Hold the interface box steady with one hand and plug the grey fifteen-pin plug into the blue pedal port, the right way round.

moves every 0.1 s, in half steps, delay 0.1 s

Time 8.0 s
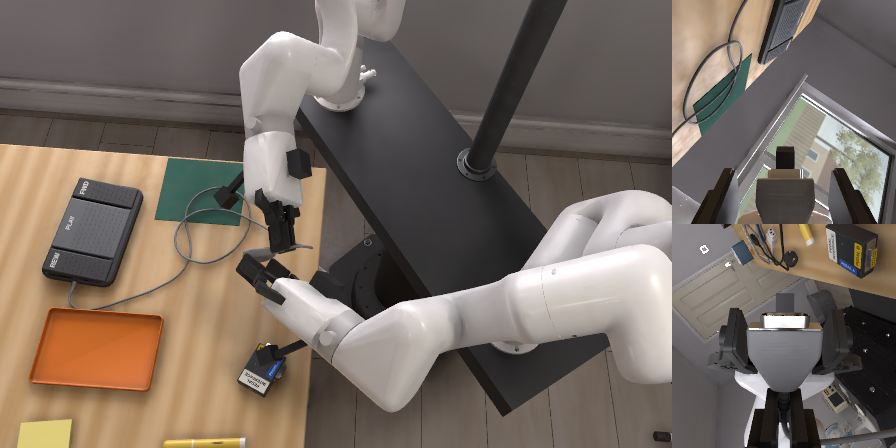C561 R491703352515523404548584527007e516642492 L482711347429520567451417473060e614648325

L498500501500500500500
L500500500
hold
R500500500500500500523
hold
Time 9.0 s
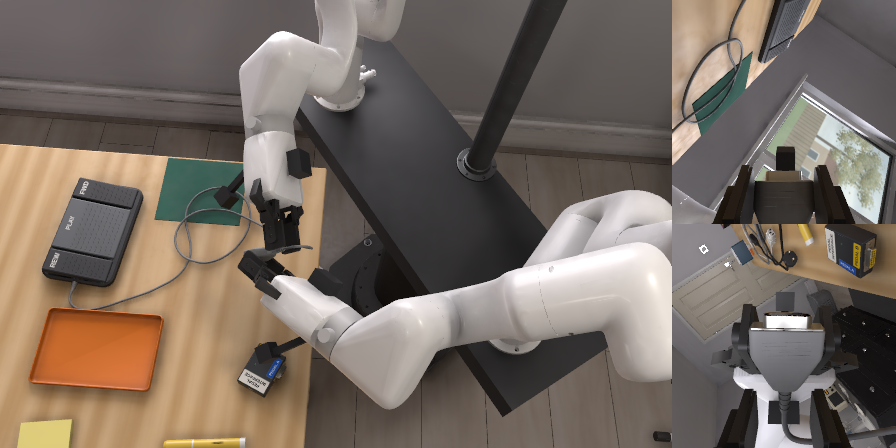C561 R491703353515523404548583527035e517642493 L481711347429520567451417473039e614648325

R492492536503500500500 L504504495492504503500
R491498537507498500508 L507510487483508508500
R489508516515496496500 L513516477473514513500e499500498
R488522491525492493506 L517522472462518516500
R489532463532492493500 L520528464453524521500
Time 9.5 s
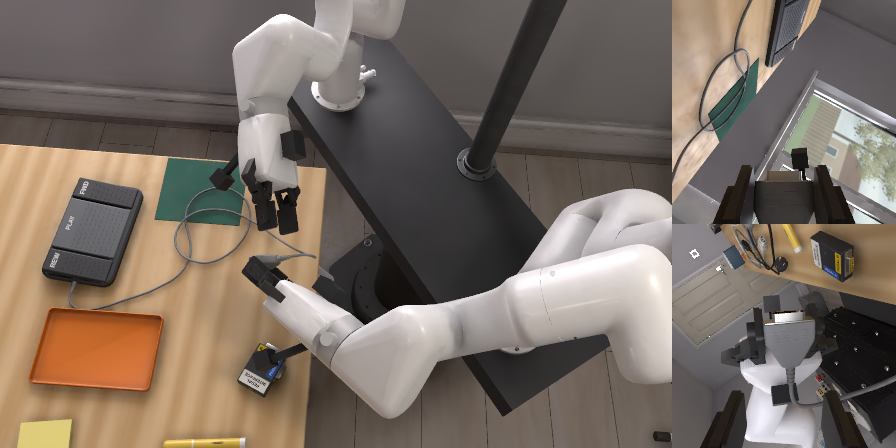C561 R488704358518532407549579537056e516642497 L484713343433526569457410492039e614648325

R486536453538492494505 L524532459444528525500
R488542441540492492500 L525534453441530528500
R489540443540492492506 L526534452441530528500
R487540444540492492500 L526536455439530526500
R487540444541492494505 L525536451438530527500
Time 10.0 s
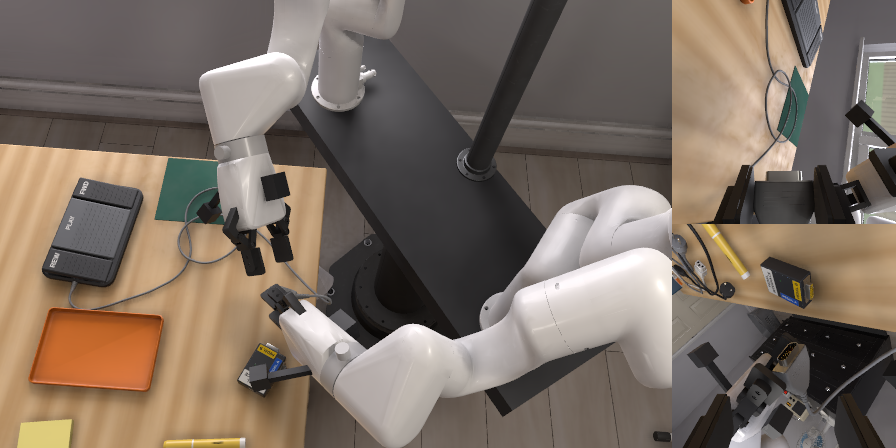C561 R485713345528559424550559564067e510643478 L490722332441546566483413546039e614647327

R487540444542494493500 L525534453439530529500
R487540447541496494506 L526534455441530528500e522506496
R487540447542496496500 L526534455441530528500
R489542446542494496506 L525534453439528529500
R486538445540496497500 L523534455439528529500
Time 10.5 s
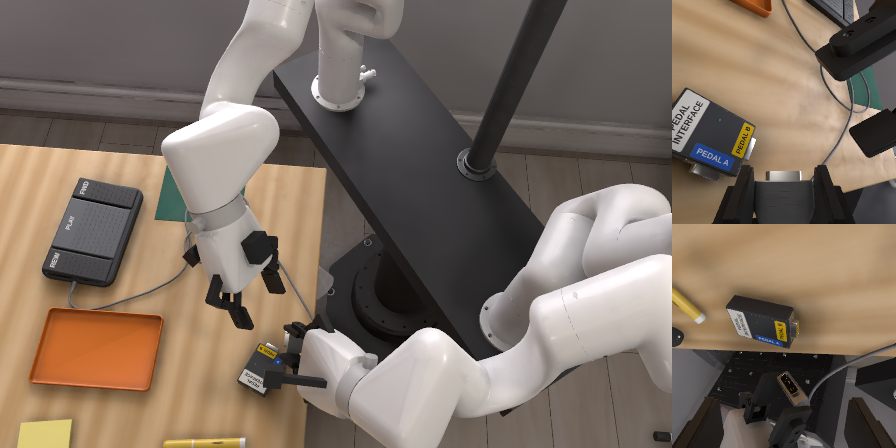C561 R483723331534580451548529582083e502652456 L496730320443563552520449584039e619648327

R484538447542496498504 L525532453439528526500
R488534451537496499500 L522528456445526524500
R491528459530496500500 L518524464456522521500
R491518469520498500500 L513518475467516516500
R493512478514500499500 L511514481476510511500
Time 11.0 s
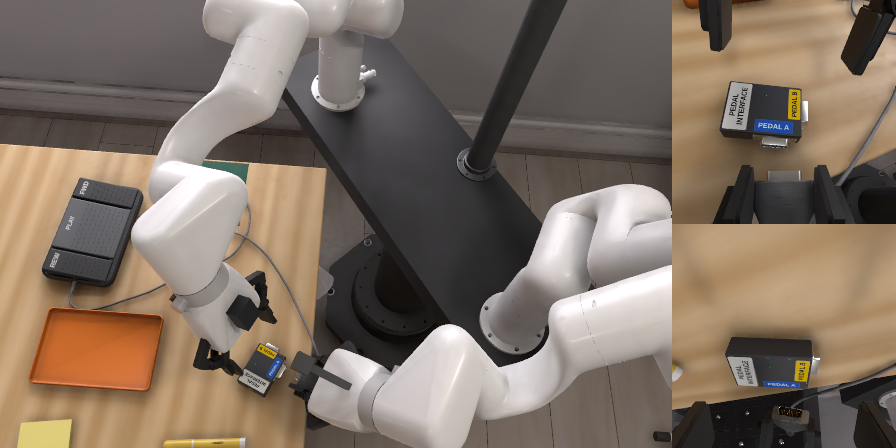C561 R479732320536591478546503588087e495673434 L501737310438570536544493589039e625651326

R499506488507500500500 L506506491486506505500
hold
hold
hold
hold
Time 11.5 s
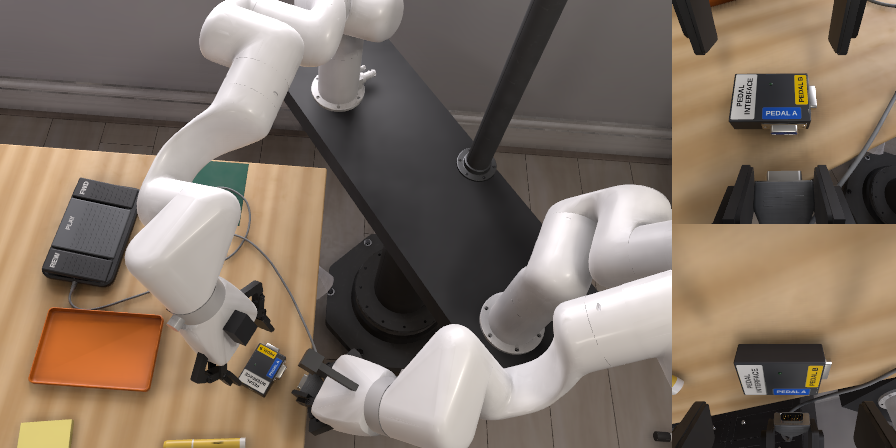C561 R479733319536591481546500589087e494678431 L502738309438571533547500588039e626651326

R503516498 L495504504
R506532495 L491508504
R509548496 L486514508
R509544496 L483514508497500500500
R508534497500500500500 L481514512497502500500
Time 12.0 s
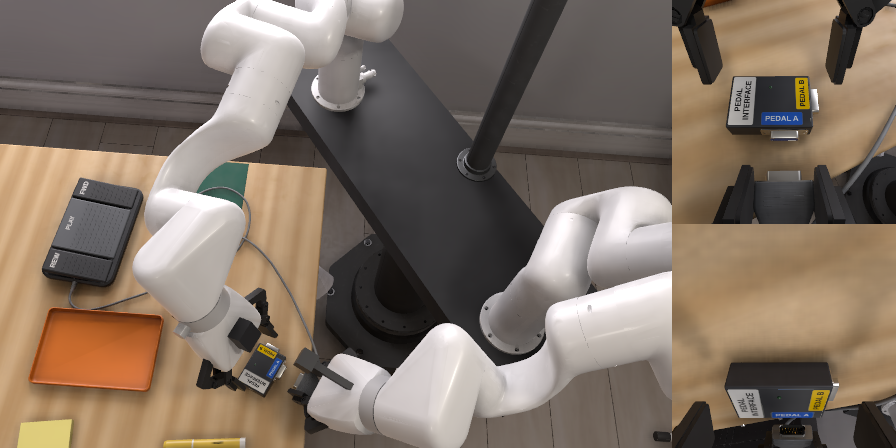C561 R480740318536591481546500589087e494679430 L500740311438571533547500588039e623651324

R506528498 L482508509
R505520496 L486504505
L491500504
R502502499 L495500504
hold
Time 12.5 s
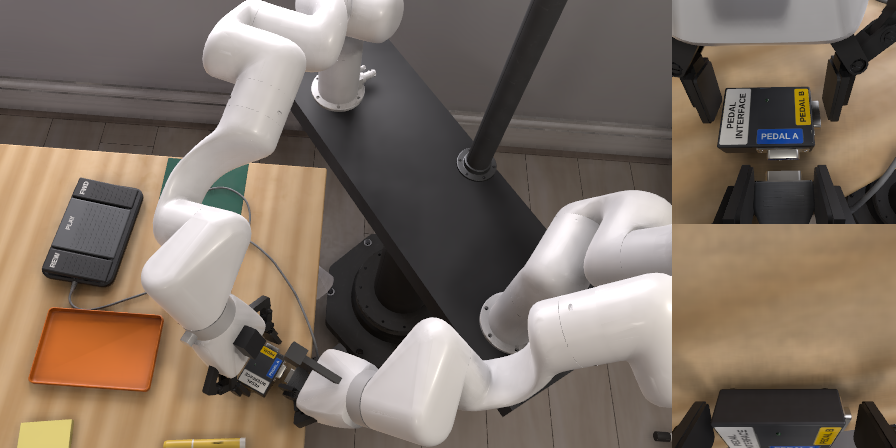C561 R481744317536591481546500589087e495680430 L496741312438571533547501588039e619650322

hold
R498500501500498500479
hold
hold
R500500500
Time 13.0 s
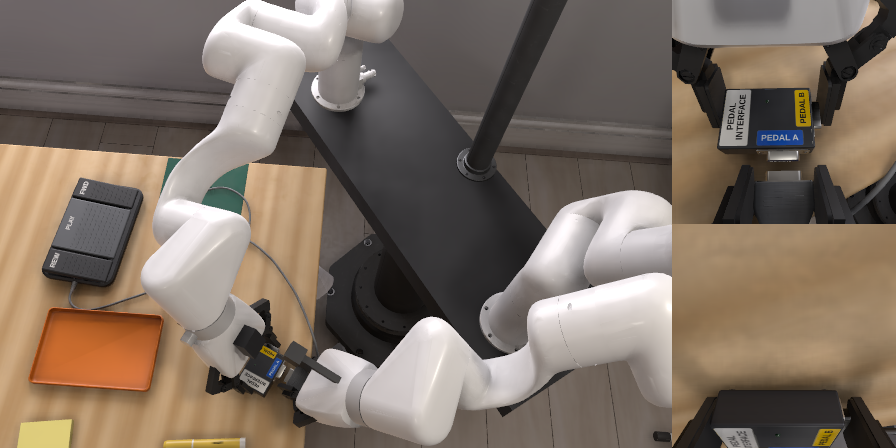C561 R481744318536591481546500589076e494680430 L496741312438571533547501588039e619650322

hold
hold
L496500501
L492500503
L490500503
R502500499 L491500504
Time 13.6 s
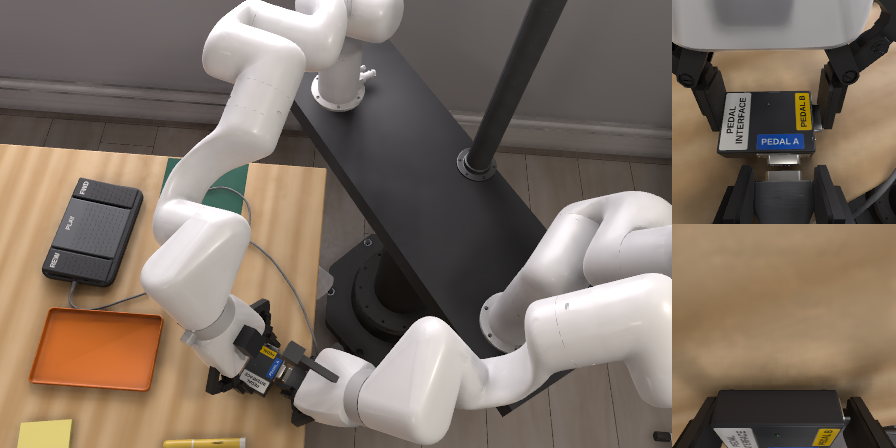C561 R481744318536591481546500589076e494680430 L495741313438571533547501588039e618650322

R504502499 L491500504
R509506498502500499500 L490500507
R514510499 L487500510501502502500
R522514499500500497500 L486500511
R526516498502498496500 L485500514
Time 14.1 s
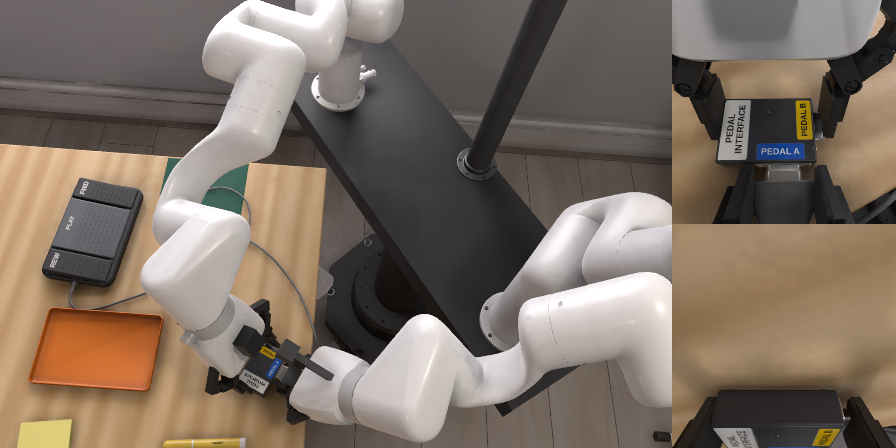C561 R481744318536591481546500589076e494680430 L494741313438571533548500588039e617650321

R529516495 L484500515
L484500515501502504500
R529514495 L487500513
R522510499502498496500 L494500509501502502500
R513506500502498499500 L498500504500502500500
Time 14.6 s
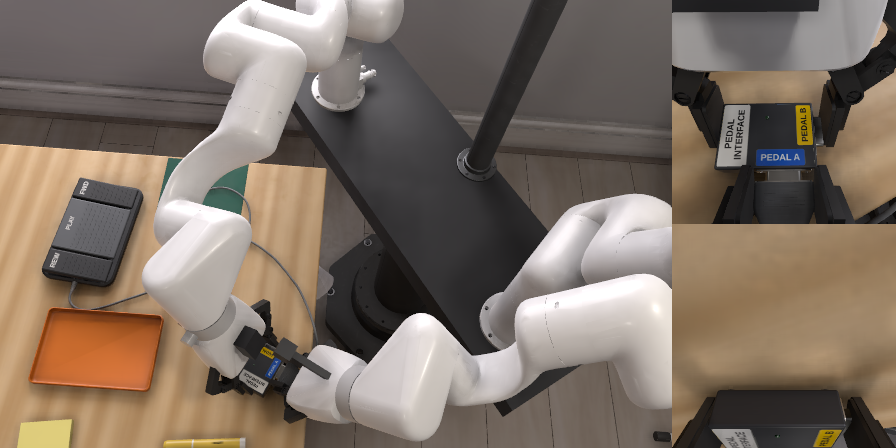C561 R481745317536591481546500589076e495680430 L493741314438571533547500588039e616650321

R504504502 L501500502500500500500
R498504504503500500500 L504500499500500500500
R495504504 L505500496
hold
hold
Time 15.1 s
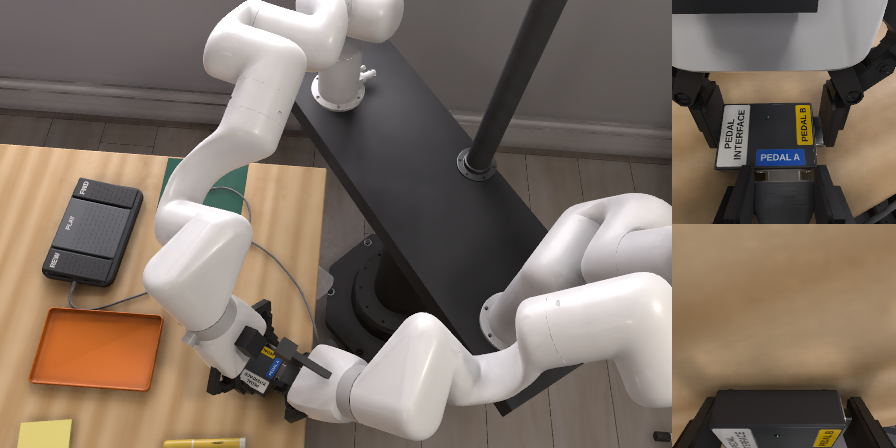C561 R482745317536591481546500589076e495680430 L493741314438571533547500588039e616650321

R496502501500500500500 L502500499500500500519
R500500500500500500512 L502498499
L506490498
R500498500 L510478497500500500511
R500488500 L517464492
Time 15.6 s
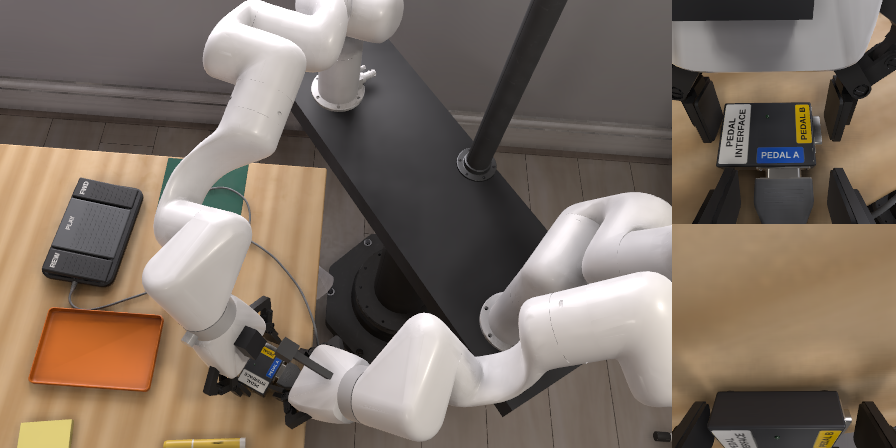C561 R482745318536591481546500589088e495680430 L494739314438571533547500588060e618650323

R497476502 L523450487500500500504
R492460503 L529436485
R486446505 L534424482500502500504
R482434509 L537420479
R474424512 L537420479
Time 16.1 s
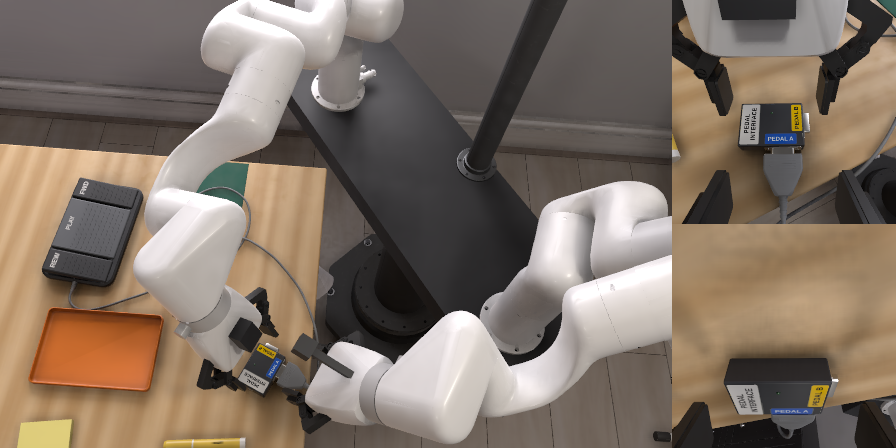C561 R479734319536591481546500589088e494679431 L502723310438571533547501588068e631652332

R473418513 L531432484
R474422515 L521450489
R477440513 L512474493
R483456511 L506490498502500499503
R490478507 L500498500
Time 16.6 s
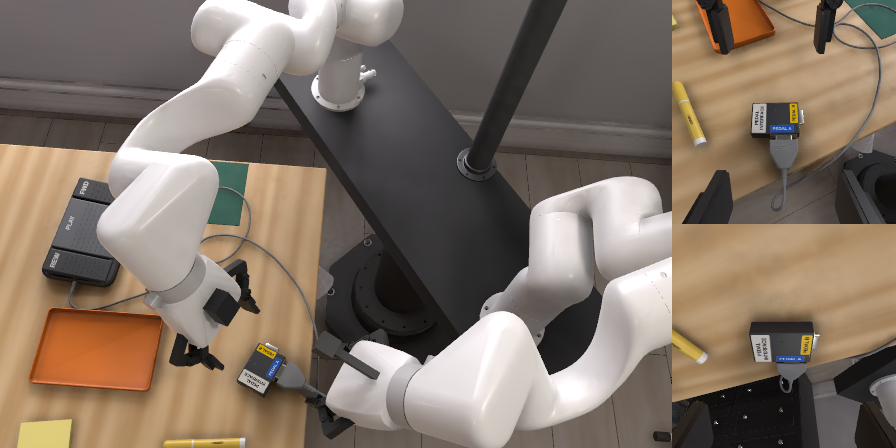C561 R473717322536591481546500589088e489684429 L507713307438571533547500588068e637654336

R498492504
hold
hold
hold
hold
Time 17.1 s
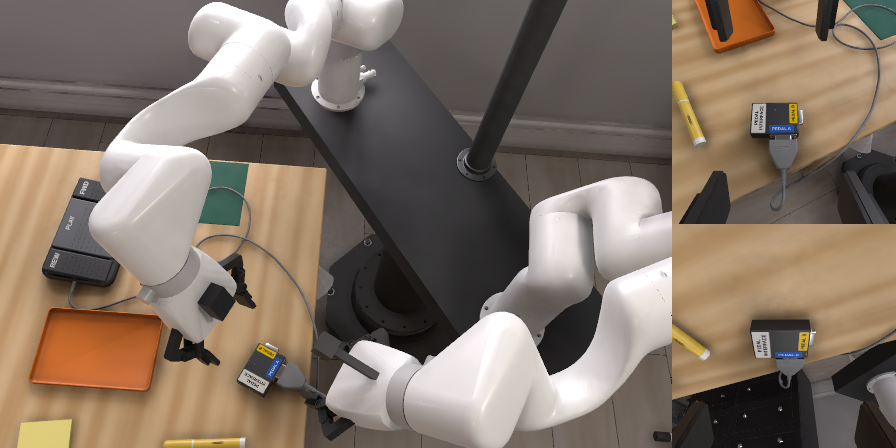C561 R473716322536591481546500589088e488687428 L507713307438571533547500588071e637654336

hold
hold
hold
hold
hold
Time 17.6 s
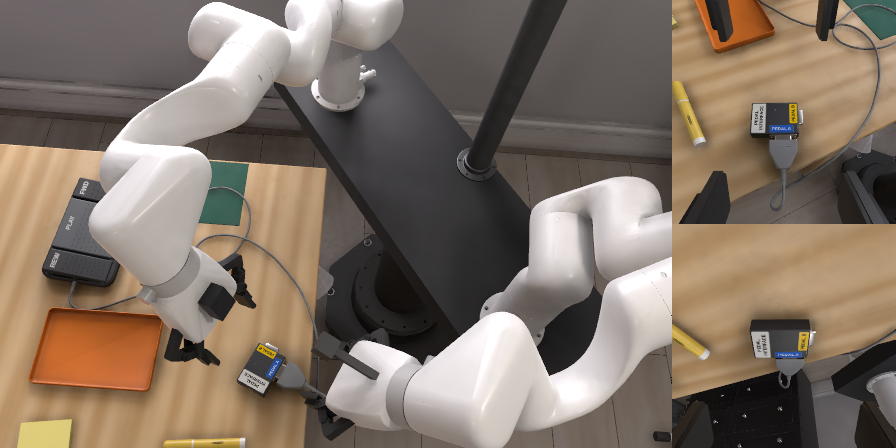C561 R473716322536591481546500589088e488687428 L507713307438571533547500588071e637654336

done
